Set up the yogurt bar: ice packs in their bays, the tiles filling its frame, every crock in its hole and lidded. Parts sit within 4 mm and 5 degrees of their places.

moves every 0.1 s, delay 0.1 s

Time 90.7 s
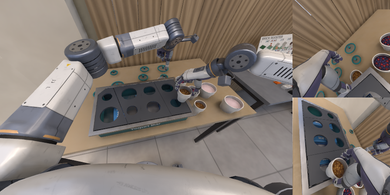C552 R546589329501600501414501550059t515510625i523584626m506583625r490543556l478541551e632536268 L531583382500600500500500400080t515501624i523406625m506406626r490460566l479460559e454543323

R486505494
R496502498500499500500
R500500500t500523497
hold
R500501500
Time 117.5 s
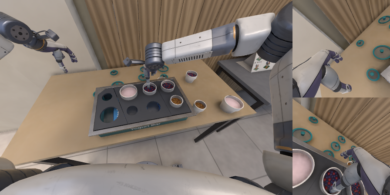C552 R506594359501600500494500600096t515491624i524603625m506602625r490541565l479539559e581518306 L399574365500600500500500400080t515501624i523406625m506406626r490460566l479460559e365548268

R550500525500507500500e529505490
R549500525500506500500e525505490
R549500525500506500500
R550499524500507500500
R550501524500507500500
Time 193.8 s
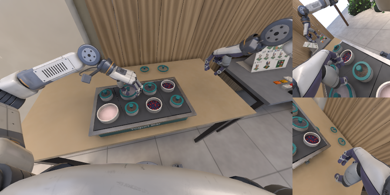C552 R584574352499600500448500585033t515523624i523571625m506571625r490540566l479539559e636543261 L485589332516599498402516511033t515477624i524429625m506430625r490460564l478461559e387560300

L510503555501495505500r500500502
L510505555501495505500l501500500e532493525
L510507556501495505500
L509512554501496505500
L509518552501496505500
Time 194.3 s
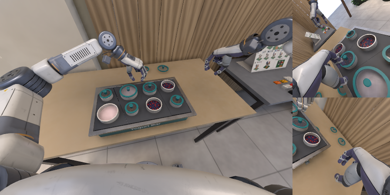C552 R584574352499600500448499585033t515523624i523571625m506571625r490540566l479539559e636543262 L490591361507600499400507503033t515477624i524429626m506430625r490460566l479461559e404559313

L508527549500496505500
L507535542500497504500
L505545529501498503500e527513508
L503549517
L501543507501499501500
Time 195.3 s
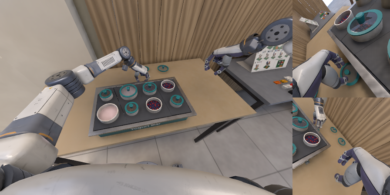C552 R584574352499600500448499585033t515523624i523571625m506571625r490540566l479539559e636543262 L494619382500600500400500498033t515477624i524429626m506430625r490460566l479461559e423568319

L500509500
L500518500t500494500i500508500m500506500
L501521500t501497500i500503500m500501500
L501516501t501491498i499505499m500504499r500500499l500500499
L500509500t500495500i500507500m500505500r500500501l500501500
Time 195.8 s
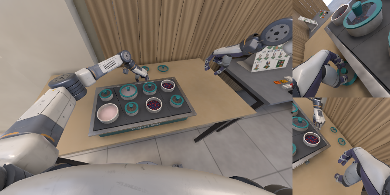C552 R584574352499600500448499585033t515523624i523571625m506571625r490540566l479539559e636543261 L494626382500600500400500498024t515472624i524434626m506433625r490460566l479461559e424572319

Lt500497500i500506500m500504500
Lt500498501i500505500m500504501r500500501l500500501
L500500500t500497500m500505500
Lt500498500m500502500
Lt500495498i499505498m500501498r500500498l500500499
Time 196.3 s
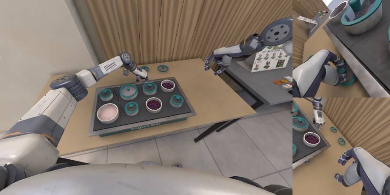C552 R584574352499600500448499585033t515523624i523571625m506571625r490540566l479539559e636543261 L494626382500600500400500498014t515469625i524440626m506440625r490460567l478461560e424572319

L500499501t501492497i499506498m500501498r500500497l501500497
L499496504r500500497
L499491507t501491498i499506499m500503500r500500497l501499497
L499482505t502490497i499508498m500504499r500500497
L500471502t502488497i499509497m499505498r500500497l501500498e497483503
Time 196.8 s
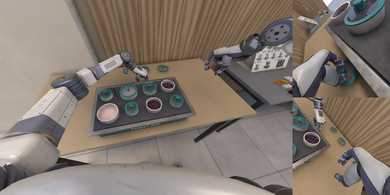C552 R584574352499600500448499585033t515523624i523571625m506571625r490540566l479539559e636543261 L494624384500600500400500498012t515467624i524441626m507440624r490460563l479460556e425571319

L500458500i498509497m499505498r500500497l500500498e494476503
L500448500t502487496i498509497l500500498
L500445499t502486496r500499497l500500498
L501445496
L504451487i498510497l500499498
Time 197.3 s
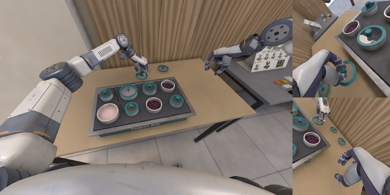C552 R584574352499600500448499585033t515523624i523571625m506571625r490540566l479539559e636543261 L494598384500600500400500498010t514466624i524441626m506441624r490460558l479460553e423558321

L507459476e485482496
L510470464t503488496r500499499e478486493
L512479455e476489492
L514490449t503489497i498509497m500503499r499499499l500499499e476496490
L515495447r499499499e478498490
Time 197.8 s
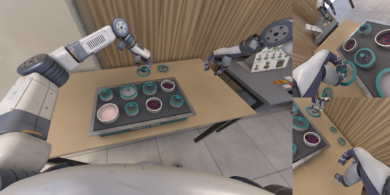C552 R584574352499600500448499585033t515523624i523571625m506571625r490540566l479539560e636543261 L499584365500600501400500498011t515467624i524441626m506441624r490459557l478459551e413552318

L515502447r500499499e483501491
L515504447t502490497i498508497r500499499e485500493
L516507446m500502499
L516508446t502491497
L515510448
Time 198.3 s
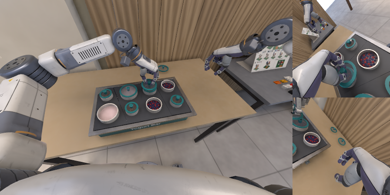C552 R584574352499600500448499585033t515523624i523571625m506571625r490540566l479539560e636543261 L507586337500600500400500498011t515467624i524441626m506441624r490457556l478458551e406551315

L514513451t502489497m500503499
L510515463t503487496i498510496m500504498e500502500
L507515476t503485495
L503509490m500504498
Lt503484495i498511496m500505498
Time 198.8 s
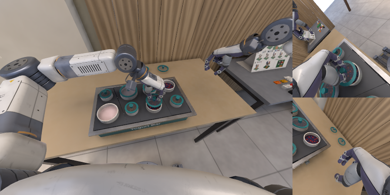C552 R584574352499600500448499585033t515523624i523571625m506571625r490540566l479539560e636543262 L511592321500600500400500498010t515467624i524441626m506442624r490457556l478458551e406553315

Lt503483495i498512496
Lt503483494
L500500500t503484495
L500501501499500498500t503486495r500499500
L499503501498500497500t502487496i497511496m500504499
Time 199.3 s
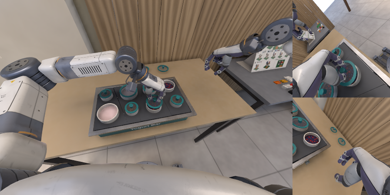C552 R584574352499600500448499585033t515523624i523571625m506571625r490540566l479539559e636543262 L511593321501600500400501498010t515466624i525441626m506442624r490457556l478458551e406553314

L498505501t502488496i497510496
L499507500t502489497m500503499
L500508500i498509497
L501509500t502492498i499507498m500502499
L500508500t501497499i500502499m500501500
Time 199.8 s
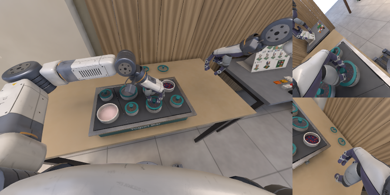C552 R584574352499600500448499585033t515523624i523571625m506571625r490540566l479539559e636543262 L511596321502600498400502498011t515467624i524441626m506442624r490457556l478458551e405556314

L500506500t500501500i500499500m500499500
Lt500503500i500497500m500497500
L500501500t500504500i499495500m500495500
Lt500506500i500492499m500493500r500502504l500501504
Lt500503500i500495500l500501503
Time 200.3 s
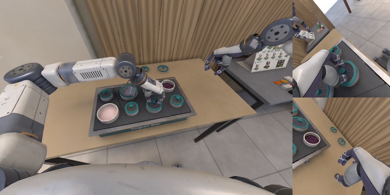C552 R584574352499600500448499585033t515523624i523571625m506571625r490540566l479539559e636543262 L511598321502600498400502498022t515472624i523435626m506436625r490457557l478459552e405557314

Li500498500m500497501r500502506l501502505
Ll500500503
L500498500t500502500i500498500m500497500r500500504l500499503
L500489500r500500502l500500502
L499479500t500506500i500495500m500495500r500500502
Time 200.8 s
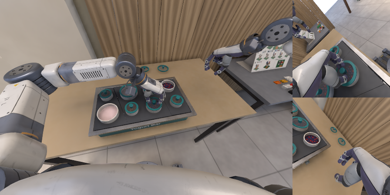C552 R584574352499600500448499585033t515523624i523571625m506571625r490540566l479539559e636543261 L511596321502600498400502498029t515475624i524431626m506431625r490459564l478459557e405556314

L496478502500499500500t500516500i500484500m500484500r500500502
L491483505500497500500l501500501
L478488512500493500500
L465488519500490500500l500500501e471491482
L454488524500487501500l500501501
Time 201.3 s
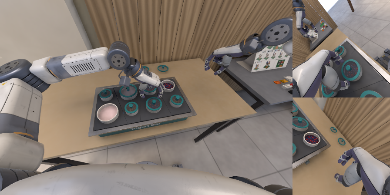C552 R584574352499600500448499585033t515523624i523571625m506571625r490540566l479539560e636543261 L502588325503600499401502489060t515490624i524416626m506415625r490459566l479460559e397552310

L451488525500486501500r500501500
L450489526500485501500
L450490526500485501500
L451490526501485501500
L450490527501485501500e476495473
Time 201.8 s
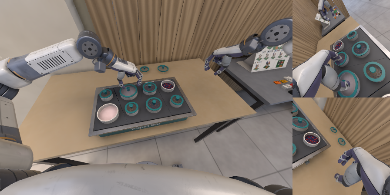C552 R584574352499600500448499585033t515523624i523571625m506571625r490540566l479539559e636543261 L477582339502600499407501463061t515491624i524416626m506415625r490460566l479461559e382550296

L450491527500486501500e481493476
L450491527500486501500
L451491526500486501500
L451490527500485501500
L450491526500485501500
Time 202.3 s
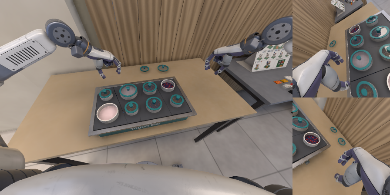C552 R584573352499600500448499585033t515523624i523571625m506571625r490540566l479539559e636543262 L454577351501600500418501443061t515491624i524416626m506415625r490460566l479461559e374548287

L452491525501486501500
L461492521501489501500
L473494515500492501500
L487497508
L496500502500498500500
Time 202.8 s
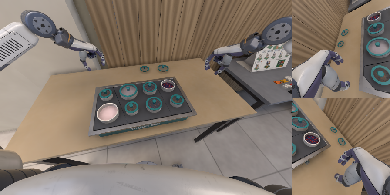C552 R584573352499600500448499585033t515523624i523571625m506571625r490540566l479539559e636543262 L434573362500600500431500428061t515491624i524416626m506415625r490460566l479461559e371548282

hold
L500500500
B500500501
B500500508
B500500520
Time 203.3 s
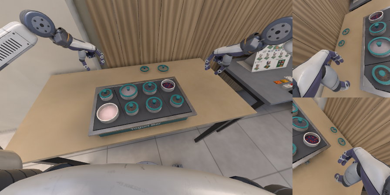C552 R584574352499600500448499585033t515523624i523571625m506571625r490540566l479539559e636543261 L434573362500600500431500427061t515491624i524416626m506415625r490460566l479461559e371548282

B500500536
B500500550
B500500561
B500500569
B500500575
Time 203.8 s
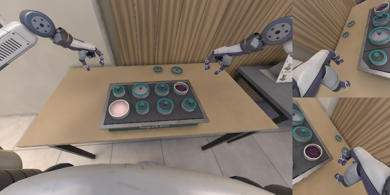C552 R584574352499600500448500585033t515523624i523571625m506571625r490540566l479539560e636543262 L434573362500600500431500427061t515491624i524416626m506415625r490460566l479461559e371548281

B500500577
B500500576
B500500570
B500500561
B500500551
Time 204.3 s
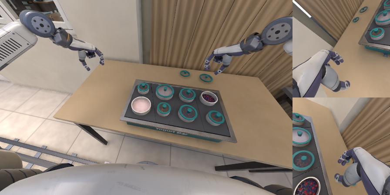C552 R584573352499600500448500585033t515523624i523571625m506571625r490540566l479539560e636543262 L434573362500600500431500427061t515491624i524416626m506415625r490460566l479461559e372548281

B500500538
B500500523
hold
hold
hold
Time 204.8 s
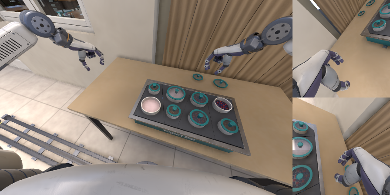C552 R584573352499600500448500585033t515523624i523571625m506571625r490540566l479539560e636543262 L434573362500600500431500427061t515491624i524416626m506415625r490460566l479461559e371548282

hold
hold
R504509511500505500500
R510518523500510500500
R515528534500515500500
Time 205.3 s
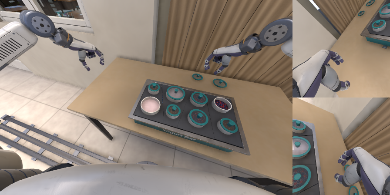C552 R586577356499600500454500589033t515523624i523571625m506571625r490540566l479539560e636543264 L434573362500600500431500427061t515491624i524416626m506415625r490460566l479461559e371548282

R517533541500519500500
R518537545500521499500
R518536545500520499500e485505528
R518536545500520499500e482505530
R519536545501521499500e479508533
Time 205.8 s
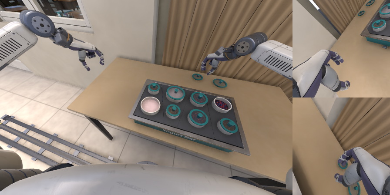C552 R595594378499600499486501599033t515523624i523571625m506571625r490540566l479539560e629546277 L434573362500600500431500427061t515491624i524416626m506415625r490460566l479461559e371548282

R518536545501521499500e476511533
R518536545501521500500e472512534
R518535545501520500500
R518534543500519499500
R514527535500516499500
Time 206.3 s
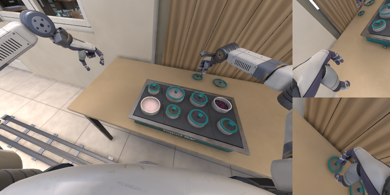C552 R604611398499600500518501598033t515523624i523571625m506571625r490540566l479539560e617551292 L434573362500600500431500427061t515491624i524416626m506415625r490460566l479461559e371548282

R510520526501512499500
R506510513501507499500
hold
R501499501
Rt500500501
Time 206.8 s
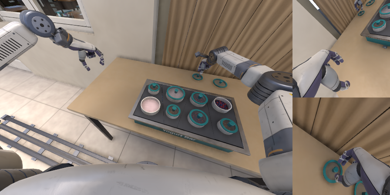C552 R607618407500600500532500595033t515523624i523571625m506571625r490540566l479539560e604557302 L434573362500600500431500427061t515491624i524416626m506415625r490460566l479461559e371548282

hold
R500501500
R500509500
R501518500501500500500t501507500i500494500m500494500
R500521500t501512500i500488500m500488500
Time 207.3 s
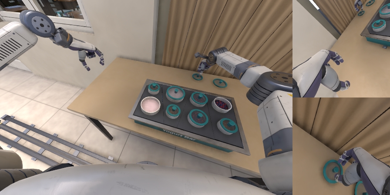C552 R608621408500600500532500595030t515525625i523570625m506570625r490540566l479539560e603559303 L434573362500600500431500427061t515491624i524416626m506415625r490460566l479461559e371548282

R500517500t500506500m500489500
R500509500t500505500m500495500
R500503500t500504498i500499499m500500499
Rt501513496i499497498m500498498r500500497l500500498
Rt502518493i499493497m499494496l501500497
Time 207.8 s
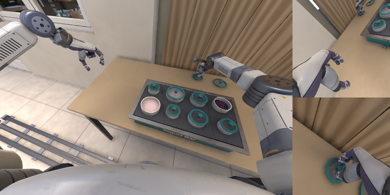C552 R607626407500600501532499595012t515534624i524561625m506561625r490540565l478539559e602562303 L434573362500600500431500427061t515491624i524416626m506415625r490460566l479461559e371548282

Rt502517494i499491497m499492497r500500497
Rt502516494r500500497l501501497
Ri498490497r500500497
Rm500493497r500500497l500500498
R500493500r500500497l500500498
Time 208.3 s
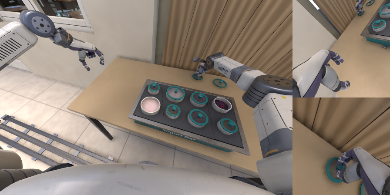C552 R608626407500600501532499595010t515535623i524561625m506560624r490540560l479540555e602562303 L434573362500600500431500427061t515491624i524416626m506415625r490460566l479461559e371548282

R500480499
R500465494500498500500r500501497l500501498e515477493
R498455485500495500500e526472484
R498452473500492500500
R497458463500490500500r500501499l500501499
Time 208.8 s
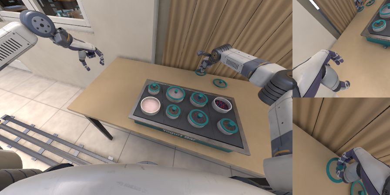C552 R607609402501600501526499596010t515536623i524561625m506560624r490541557l478541552e612552296 L434573362500600500431500427061t515491624i524416626m506415625r490460566l479461559e371548282

R497465455499488500500
R496472450499486501500
R495479447499484501500r499501499e534491454
R495484445500484500500
R495487444500483500500
